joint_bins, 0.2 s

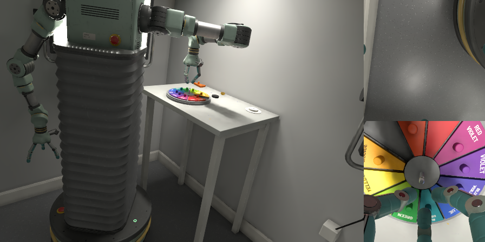R joints 67 85 -80 136 -131 99 108, 295 -381 958, 0 0 -100, -5 100 0, 21, tips 0 -19 147, 16 9 147, -16 9 147. L joints 7 42 -90 58 -164 20 -25, 106 388 456, 0 0 -100, 0 -100 0, 142, tips 0 82 147, 71 -41 147, -71 -41 147. Torso joints 432. Base. Camera -1107 -372 1288, 92 0 -38, 5 -99 13

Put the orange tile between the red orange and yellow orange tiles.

131 114 131 102 130 133 112 39 128 128 128 128 128 128 128 128 128 128 128 128 128 128 128 128 255 128 128 128 128 128 128 128 128 128 128 128 128 128
